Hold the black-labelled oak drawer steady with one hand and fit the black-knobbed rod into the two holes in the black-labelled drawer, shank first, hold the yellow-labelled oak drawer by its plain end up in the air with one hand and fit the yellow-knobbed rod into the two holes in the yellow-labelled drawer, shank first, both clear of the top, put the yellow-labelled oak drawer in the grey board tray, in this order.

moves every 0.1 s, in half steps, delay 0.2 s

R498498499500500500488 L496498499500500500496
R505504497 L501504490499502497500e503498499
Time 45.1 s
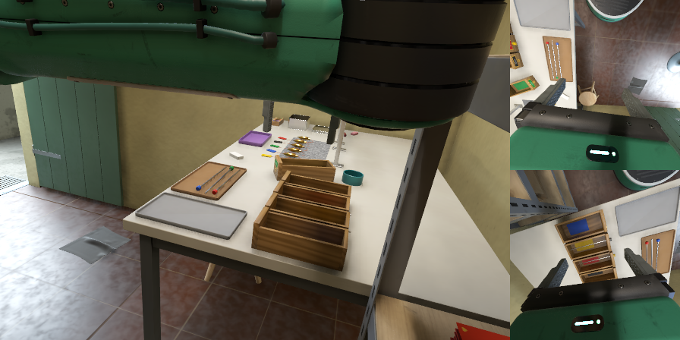C521 R524536395500600501408500539110e521495302 L433510463500600500408500540110e343478471

R516516495499498497472 L510514476495506494492e499490497
R534534492499498496500 L517528457493512489500e504504499
R549548490497496495466 L527542439490518486491e512530502
R560558489498494493500 L533550427488522484500
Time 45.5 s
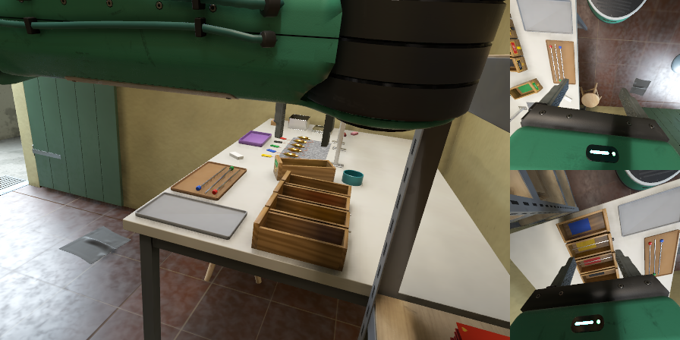C521 R526539394501600500407501538072e521496302 L435513459503600498410504543099e343476471

R566562489498494493482 L536554423487524481492
R569564488498496493500 L536554419485524481500
R567566487499496491500 L536554419485524481492
R562564488499494491500 L536554419487524481500
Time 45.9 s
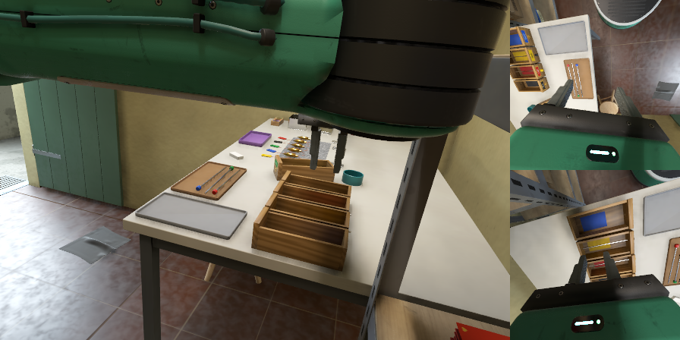C521 R540552393505600498406505534032e520497301 L443524444514598488419518556082e346485471

R552560489498494493500 L536554419487522481492
R533550494498496493500 L536554419485522481500
R516538497 L534554418486524479500
R503522499 L533552420488524479500
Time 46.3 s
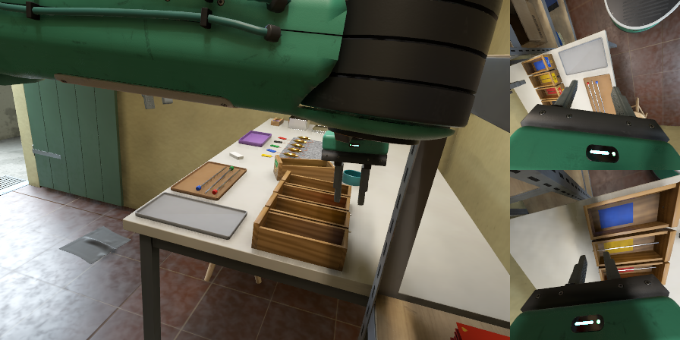C521 R553567391510599497405510531032e521498303 L452536427524594475433535566066e351497470

L533552420487524481500
L534552418485522481500
L534552418485522481500
L535550427487522481500
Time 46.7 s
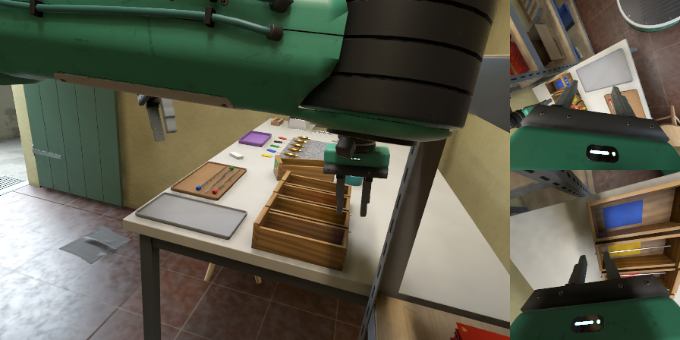C521 R554571391511599497405512530032e521499304 L460548410531587461452550572066e357512466

L540546439489522482500
L538536457490516486500
L531524476493512489500
L518512489
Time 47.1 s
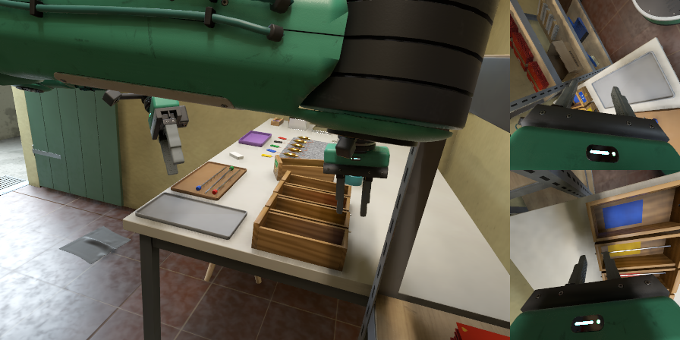C521 R554571391511599497405512530032e521499304 L469559396534578448471562573066e363525459

L506502495499502497500
hold
hold
hold
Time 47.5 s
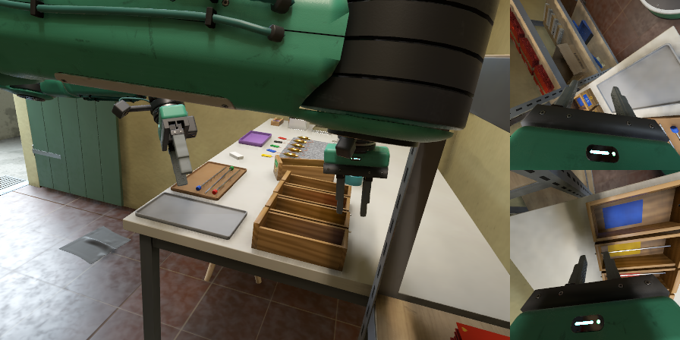C521 R554571391511599497405512530032e521499304 L473562394534575444477565573066e366530455

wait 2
R496496499 L496498499
L494496498
R496494499
hold
L498498499
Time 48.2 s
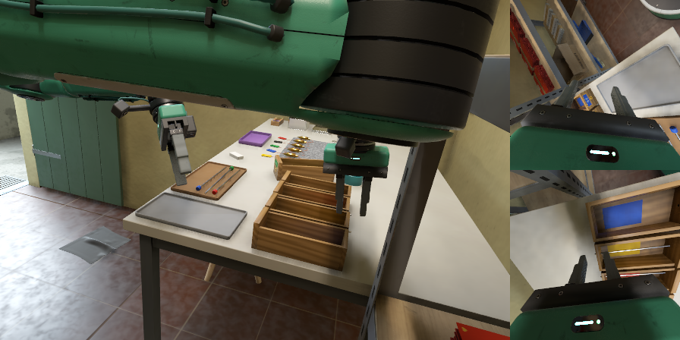C521 R554571391511599497405512530032e521499304 L472561394535575444476565573066e366530455

hold
R498506499
R499520504498500499494
R499528504
R499530504501500498495
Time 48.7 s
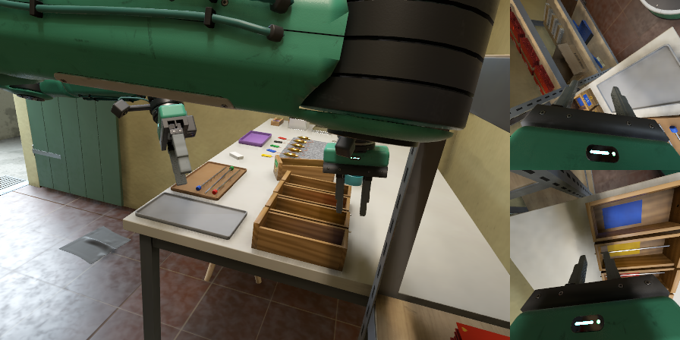C521 R554571391511599497405512530032e521499304 L473561394535575444476565573066e366530455

R498526499
R498522499
R498514499
hold
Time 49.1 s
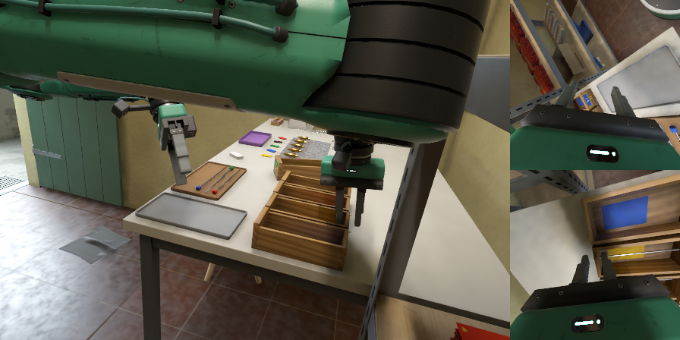C521 R554578391512599496406513530024e522500306 L473561394535575444476565573066e366530455

hold
R496496499500500500492
hold
hold
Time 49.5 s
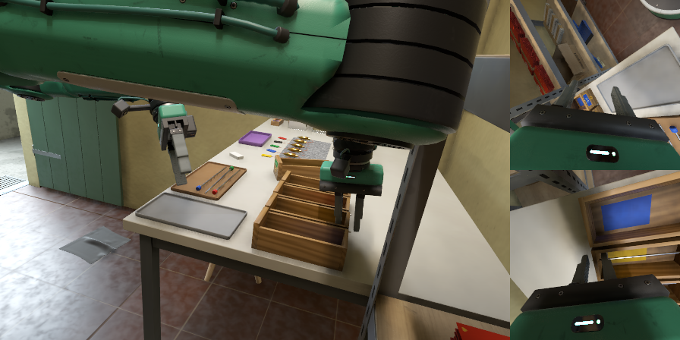C521 R554580392512599496406512530024e522500307 L473561394535575444476565573066e366530455

hold
R498498499500500500484
hold
hold
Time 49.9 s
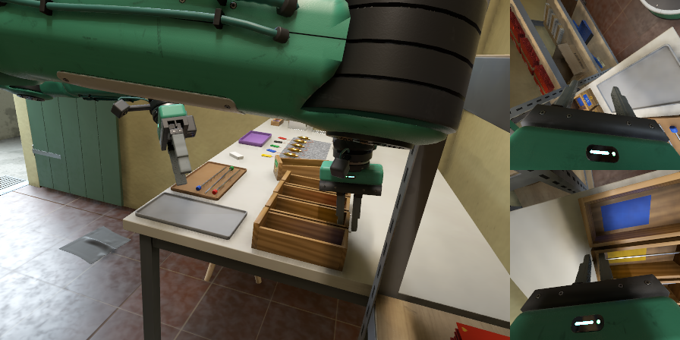C521 R554580392512599496406512530016e522500307 L473561394535575444476565573066e366530455

hold
hold
hold
hold
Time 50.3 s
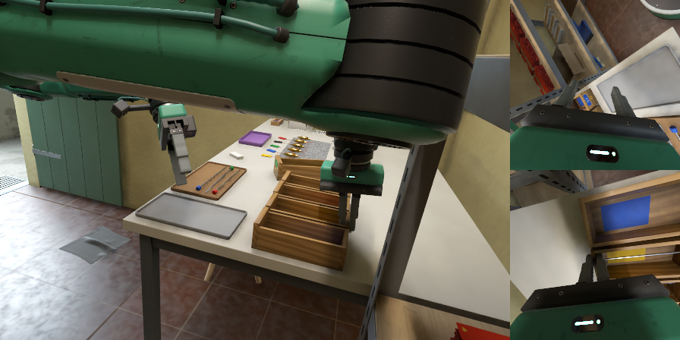C521 R554580392511599497405511530008e522500307 L473561394535575444476565573066e366530455

hold
R496494501501500498500
R484484503501500503500
R474472509502500507500
R465462512503500509500
R463454512505500512500
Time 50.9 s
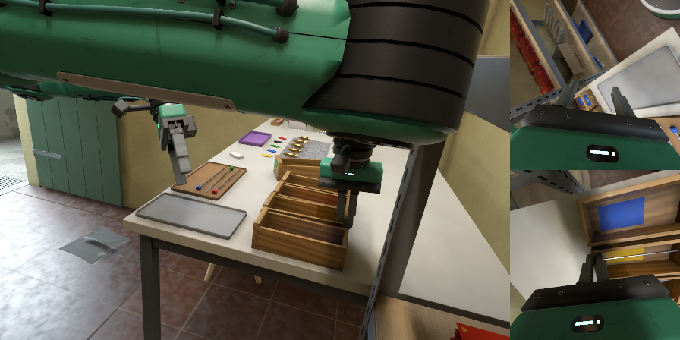C521 R552578392508600498405509530007e522500306 L473561394535575444476565573066e366530455

R468446509505500512500
R477444506
R484448505501498504500
R484454505501492503500
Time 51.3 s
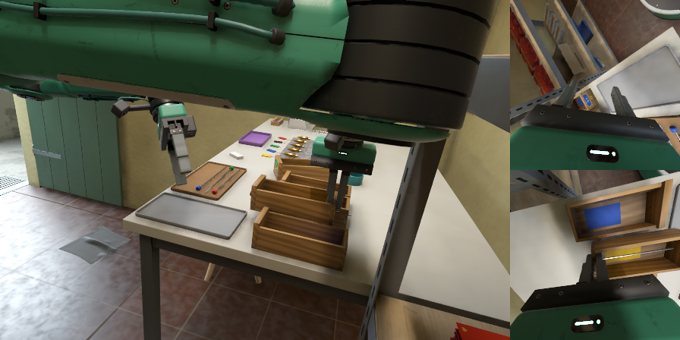C521 R546569394501600500405501530006e521499305 L473561394535575444476565573066e366530455

R474472511499480502500
R464488516500470500500e506494514
R456496520500466500500e505494516
R456496520502466501500e505498516
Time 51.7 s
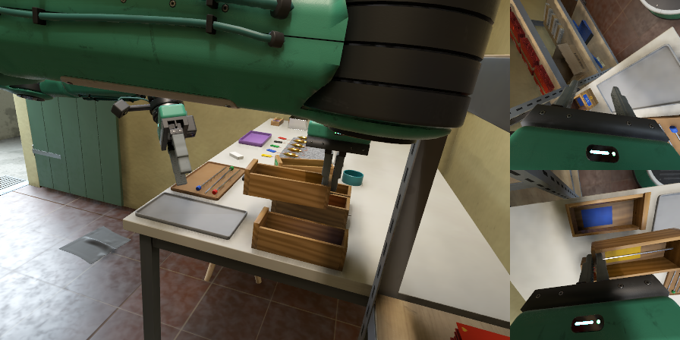C521 R541561396500600500402500520006e521498305 L473561394535575444476565573066e366530455

R456496520501466503500e505500516
R456496520501466503500e507500519
R454498519499466502500e506500521
R457498518499468502500e506500521
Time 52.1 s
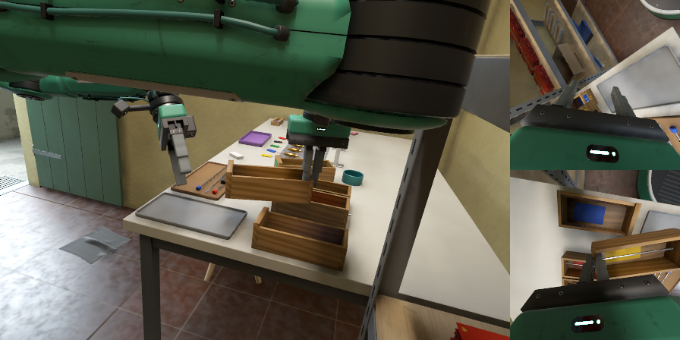C521 R532561400500600500400500494006e522498307 L473561394535575444476565573066e366530455

R464496514502472501500e503500518
R472496510502480501500e504500514
R484496505499490502500e503500511
R493496502499496502500e501500509
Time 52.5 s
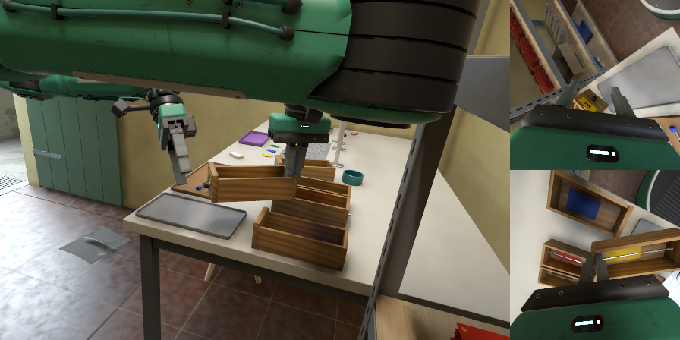C521 R524561404500600500404500472006e523497310 L473561394535575444476565573066e366529455

Re501500504
hold
hold
hold
hold
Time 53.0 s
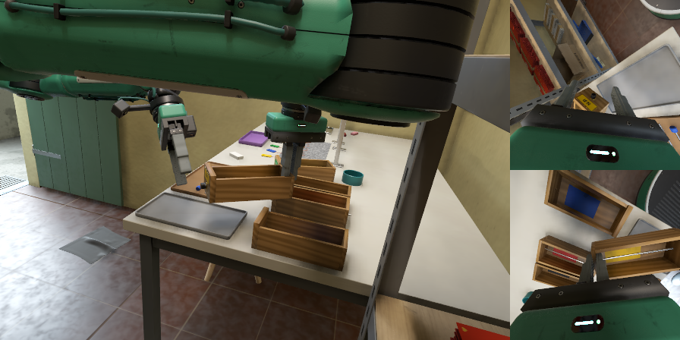C521 R523561405500600500405500469006e523497311 L473561394535575444476565573066e366529455

L509506497500500500470
L522512496500500500460
L528514496
L526512496
L520508498
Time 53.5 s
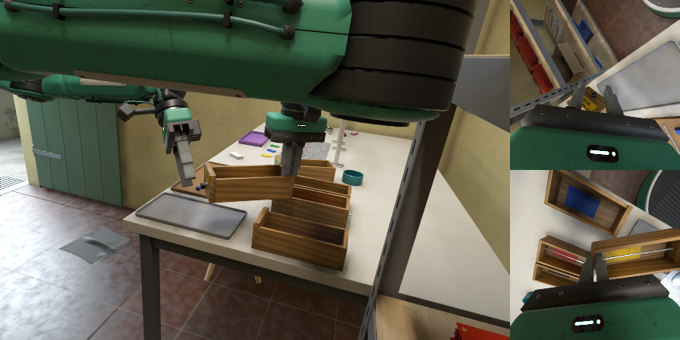C521 R523561405500600500405500469006e523497311 L476563393534575444476565573027e368530453

L513504500
L506500500
hold
hold
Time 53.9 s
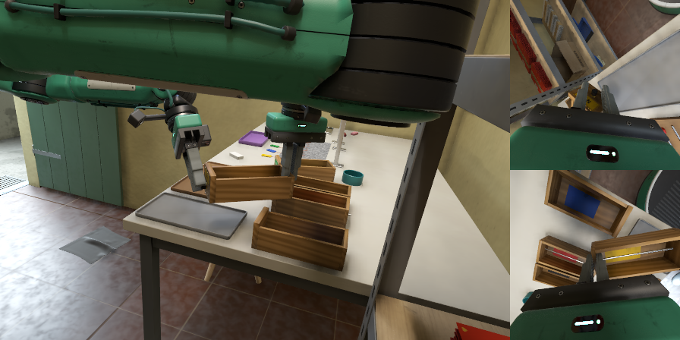C521 R523561404500600500405500469006e523497311 L480566393534575444476565573026e372530450

L496498499501500498494
hold
hold
hold
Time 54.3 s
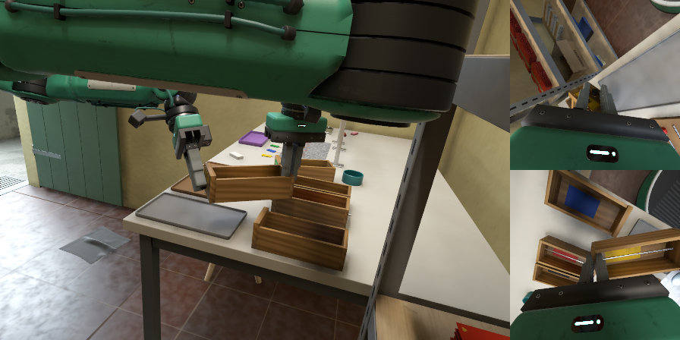C521 R523561405500600500405500469006e523497311 L481565393535575444477565573020e372530450

L498498499500500500480
hold
hold
hold
hold
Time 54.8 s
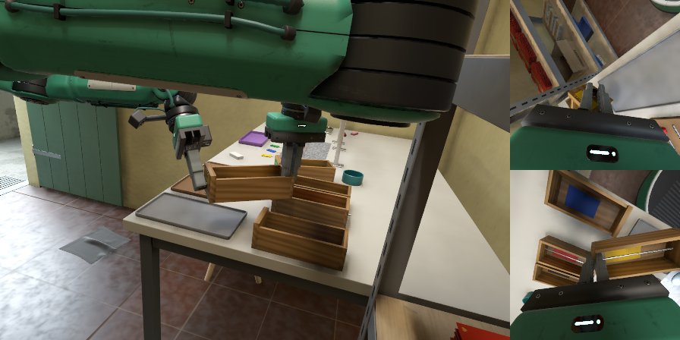C521 R523561405500600500405500469006e523497311 L481566393535575444477565573011e372531450

hold
L481496492
L466496487
L452496485
L444498485
L437498480
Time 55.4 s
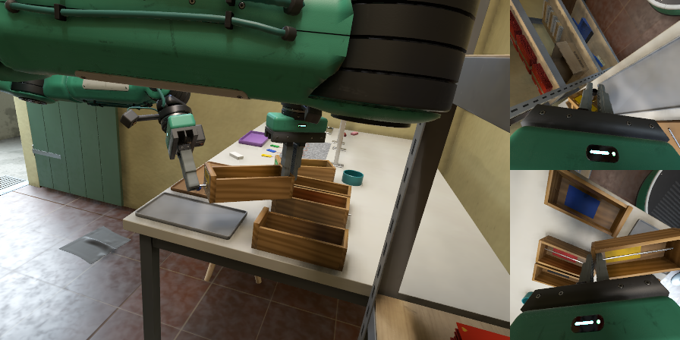C521 R523561404499600500405499469006e523497311 L476565392535575445477564573011e370531451

L432498477
L429498478
L427498477
L427498477
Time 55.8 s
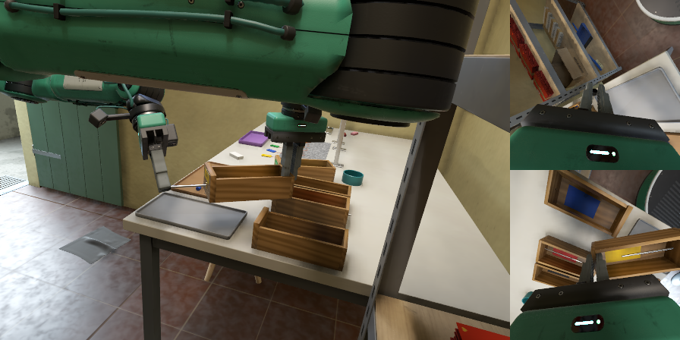C521 R523561405500600500405500469006e523497311 L463565387535575445477564573011e361532457

L427498477
L429498478
L431498479
L441498482
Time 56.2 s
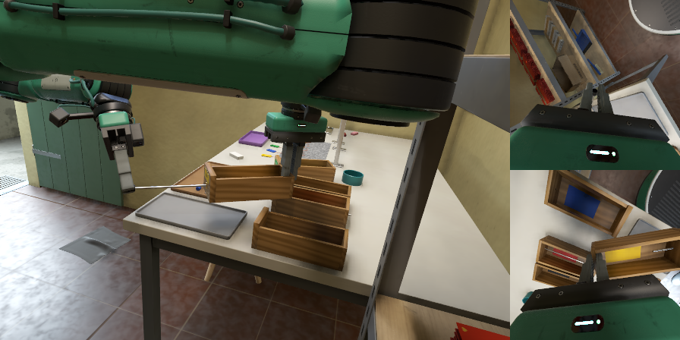C521 R523561405500600500405500469006e523497311 L448565383535575445477564573011e352533462

L454498486
L468498488
L478498491
L481498494
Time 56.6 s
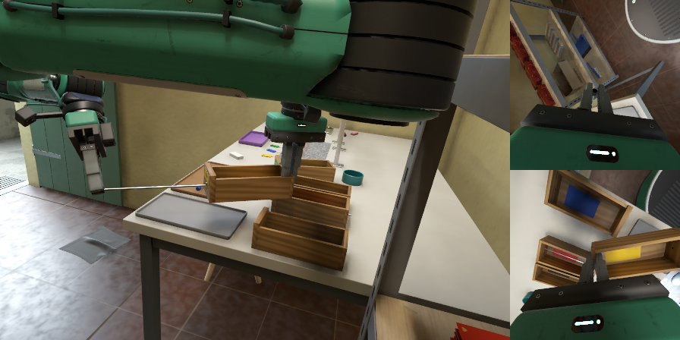C521 R523561405500600500405500469006e523497311 L437565379535576445477564573011e345534465

L483498495
L489498496
hold
hold
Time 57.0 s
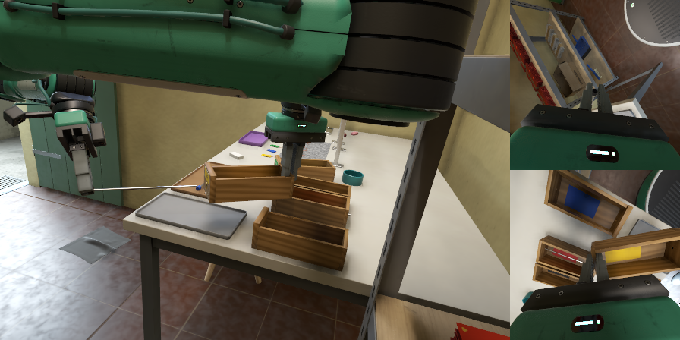C521 R523561405500600500405500469006e523497311 L434565378535576445477564573011e342535466

R506496495500506500500
R516496490500514500500
R526496485500524500500
R533496481500530500500
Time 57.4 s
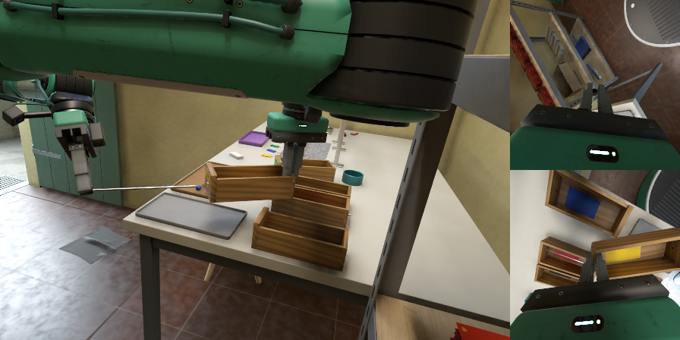C521 R525561404500600500404500472006e523497311 L433565378535576444477564573011e342535466

R538496478500534500500
R538496478500536500500
R538496478500534500500
R538498478500534500500
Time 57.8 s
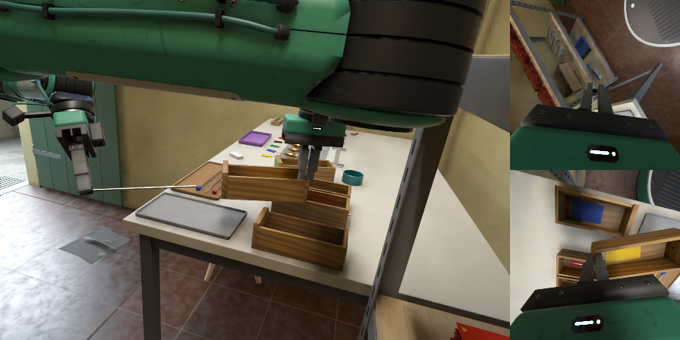C521 R533561400500600500400500495006e522498308 L433565378535576445477564573011e342535466

R538498480500534500500
R535496482500530500500
R526496485500524500500
R516498488500516500500
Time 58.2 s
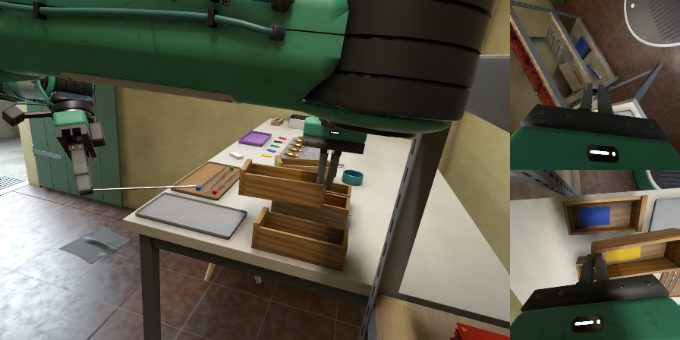C521 R541561396500600500402500520006e522498305 L433565378535576445477564573011e342535466

R508514494500508500500
R501530498
R503542499501500498500
R510544495499500496500
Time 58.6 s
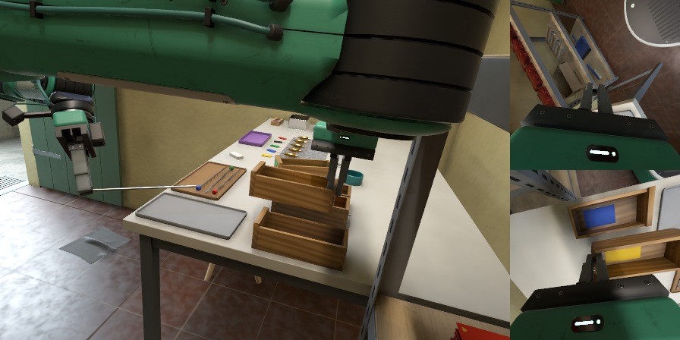C521 R545564395500600500405500530006e521498304 L433565378535576445477564573011e342535466

R523540488497500491500
R532534485496500486500
R534528485498500487500
R527524487497500491500
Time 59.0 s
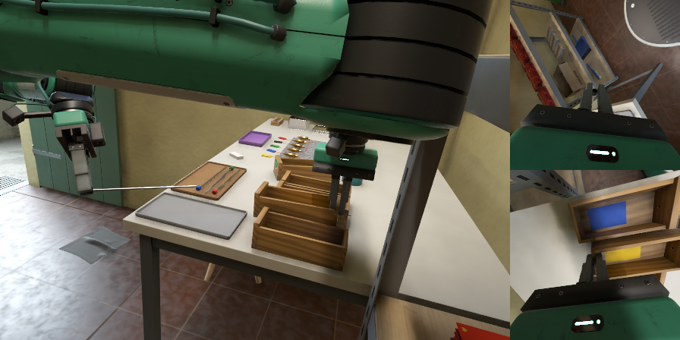C521 R549574393505600498405505530006e522499306 L433565378535576445477564573011e342535466

R514518494498500493500
R505516497
R499510497
hold
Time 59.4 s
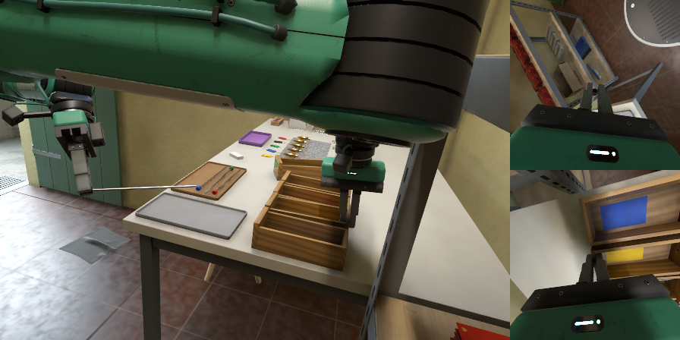C521 R554579392510599497405510530007e522500306 L433565378535576445477564573011e342535466

hold
hold
R498500499499498497519
hold
hold
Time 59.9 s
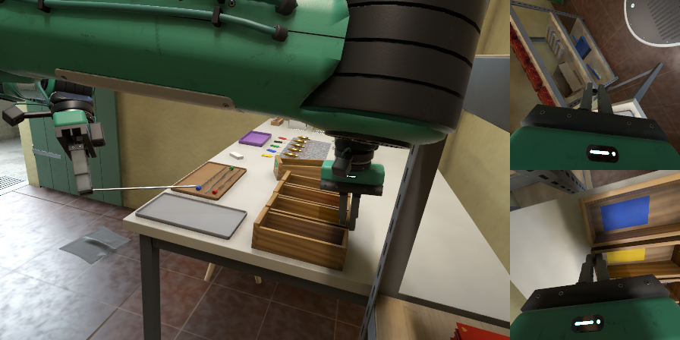C521 R554580391510599497405511531007e522500307 L433565378535576444477564573011e342535466

hold
L497498501
L500498506
R498486499 L501498509501500498500
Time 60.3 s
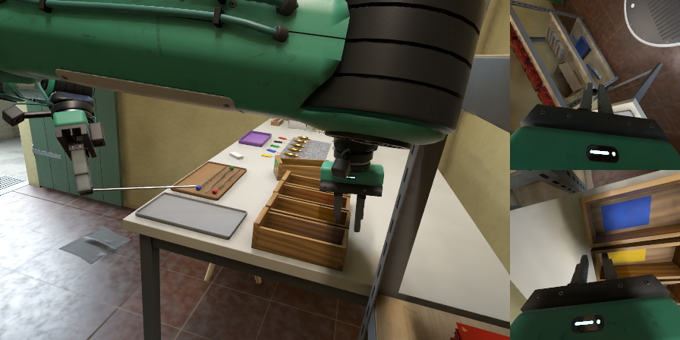C521 R554580391511599497405512530026e522500307 L433565378535576444477564573011e342535466

R498470499 L501498504
R498458506
R503454518
R512462541501500503503e510490543 Le504500499
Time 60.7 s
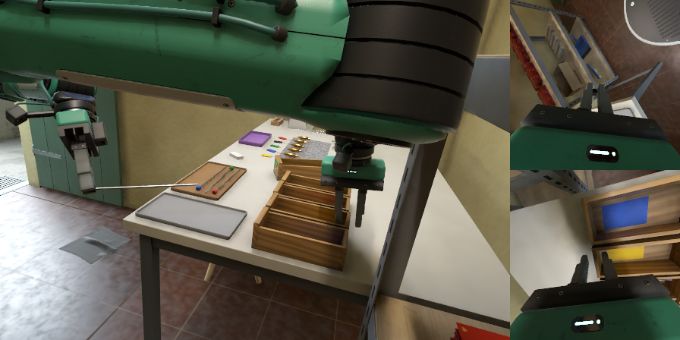C521 R554576392511599497405512530026e522500306 L434565379535575445477564573011e342534466

R520482571502500507500
R526494592503502509504
R527502596503500509500
R526500592504500508500
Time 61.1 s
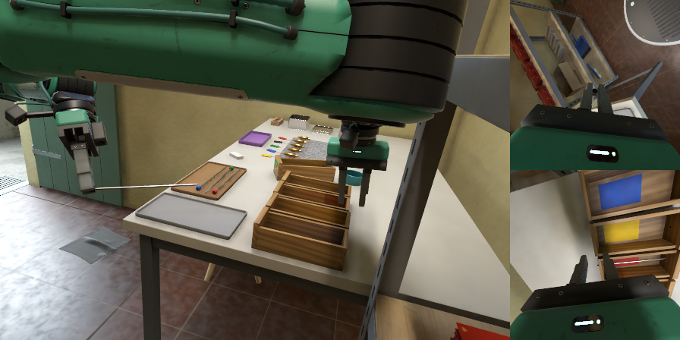C521 R558571403508600498405508530032e523498314 L434565379535576445477564573011e342534466

R523498587503500505500
R520498571503500505500e495504591
R514500550
R508498528502500501500
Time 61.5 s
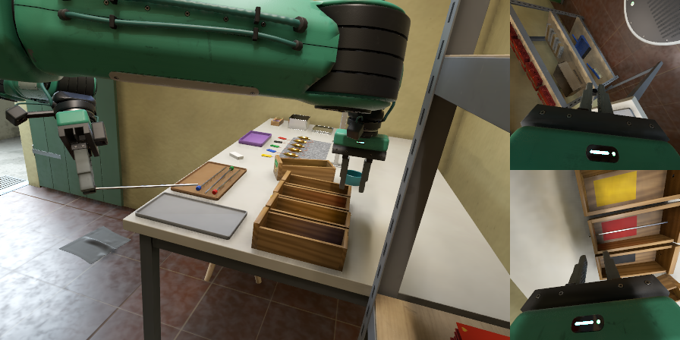C521 R563571423502600499405502530032e524500336 L434565379535575445477564573011e342534466

hold
hold
hold
hold
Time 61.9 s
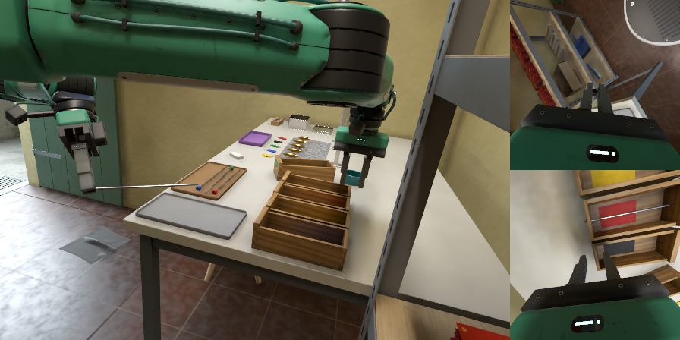C521 R565571428500600500405500530032e523500345 L434565379535575445477564573011e342535466

hold
R497510501
R499522502500498500494
R500526500
R498524499
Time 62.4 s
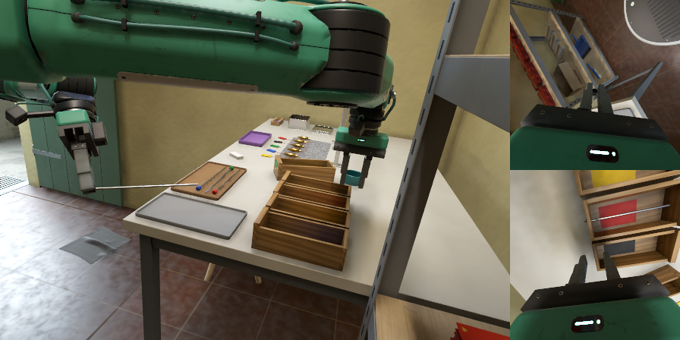C521 R565572428500600500405500530032e523501345 L434565379535575445477564573011e342535466

R496522499
R496518499
R498510499
hold
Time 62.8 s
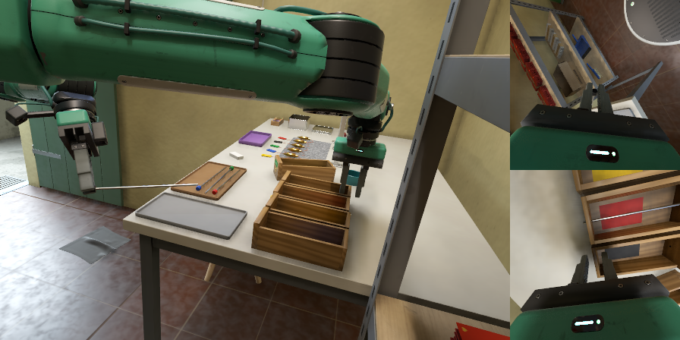C521 R565578429500600500404500529026e523503347 L434565379535575445477564573011e342535466

hold
R496496499500500500490
hold
R499496497500500500484
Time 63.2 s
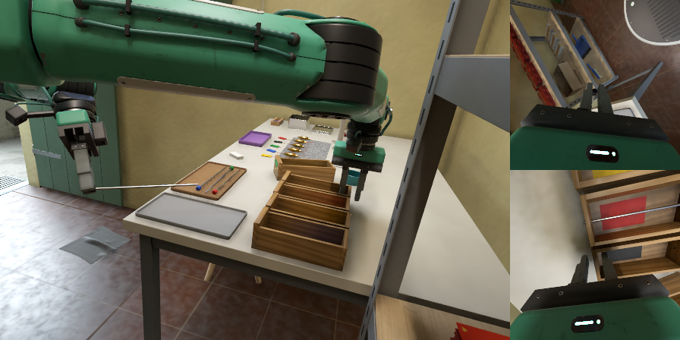C521 R565580429500600500404500529026e523504347 L434565379535575445477564573011e342535466

hold
hold
R496496499
hold
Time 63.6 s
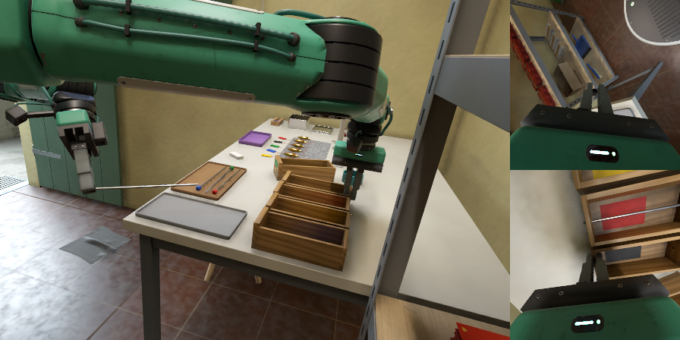C521 R565580429500600500404500529006e523504347 L434565379535575445477564573011e342535466

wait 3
R498494499
R498478499
R496458499
R496442499
R496434499e501476503
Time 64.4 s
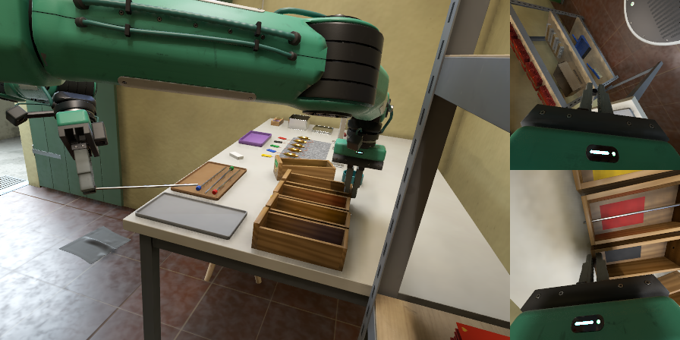C521 R565578429500600500404500529006e523503347 L434565379535575445477564573011e342535466

R496434499e501474503
R491440495502498501500
R470460482500488500500
R446480471499476502500
